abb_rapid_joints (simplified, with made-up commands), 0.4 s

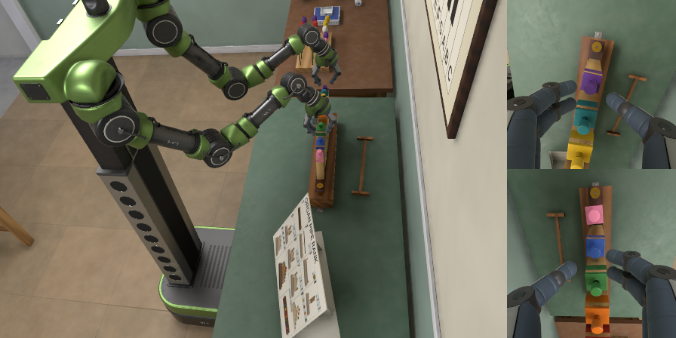R joints -42 34 76 -27 -75 -141, 592 175 334, 6 1 -100, -100 -4 -6, 34, tips 0 -26 145, 12 25 147, -12 25 147. L joints 30 24 89 16 -79 156, 591 487 307, -5 0 -100, 100 7 -5, 34, tips 0 26 145, 12 -25 146, -12 -25 146. Torso joints 782. Base. Camera 695 -962 1481, -21 62 -76, 98 16 -14
T_ROB_R: MoveAbsJ [-42.5,33.9,76.0,-27.0,-75.2,-141.0], v10, fine, tool0;
T_ROB_R: g_MoveTo 34.1;
T_ROB_R: Set_thumb [0.0,-26.1,145.3];
T_ROB_R: Set_index [11.5,25.1,146.6];
T_ROB_R: Set_middle [-11.5,25.1,146.8];
T_ROB_L: MoveAbsJ [30.2,24.2,88.8,15.8,-78.9,155.6], v10, fine, tool0;
T_ROB_L: g_MoveTo 34.1;
T_ROB_L: Set_thumb [0.0,26.2,144.9];
T_ROB_L: Set_index [11.5,-25.2,146.4];
T_ROB_L: Set_middle [-11.5,-24.7,146.3];
Set_torso [782.0];
Set_base [0.0,0.0,0.0];

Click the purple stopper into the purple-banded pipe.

T_ROB_R: Set_thumb [0.0,-26.2,145.2];
T_ROB_R: Set_index [11.5,25.0,146.6];
T_ROB_R: Set_middle [-11.5,25.0,146.9];
T_ROB_L: MoveAbsJ [30.2,24.4,89.0,15.7,-79.5,155.8], v10, fine, tool0;
T_ROB_L: g_MoveTo 35.0;
T_ROB_L: Set_thumb [0.0,26.1,145.1];
T_ROB_L: Set_index [11.5,-25.5,146.5];
T_ROB_L: Set_middle [-11.5,-24.9,146.4];
Set_base [-0.1,-0.1,0.0];
